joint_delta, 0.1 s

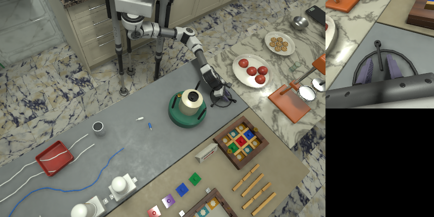R joints -115 76 84 95 147 74 -65, 468 660 25, 9 74 -66, 99 -12 0, 34. Torso joints 545. Base. Camera 1159 233 1104, -44 2 -90, -15 98 10

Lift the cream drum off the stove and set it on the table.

R504528470508466528513500 B500500500
